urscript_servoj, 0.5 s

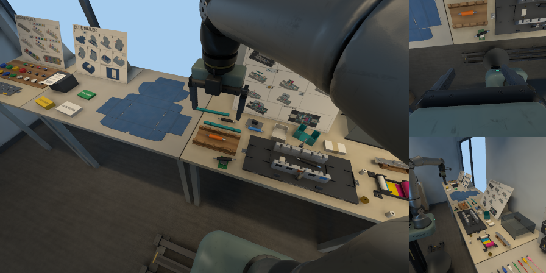R joints -29 0 12 97 0 83 41, 341 264 362, 0 0 -100, 0 -100 0, 110. Torso joints 445. Base. Head 20 51. Camera 5 176 671, 60 21 -77, 34 -94 0
servoj([-0.5081, 0.0030, 0.2130, 1.6981, -0.0012, 1.4407, 0.7212])
rq_move(0)
set_torso([0.445])
set_base([0.000, 0.000, 0.0000])
set_head([0.3445, 0.8823])

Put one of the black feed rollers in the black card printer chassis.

servoj([-0.5068, 0.0010, 0.2116, 1.6997, 0.0004, 1.4403, 0.7183])
set_base([0.000, 0.054, 0.0000])
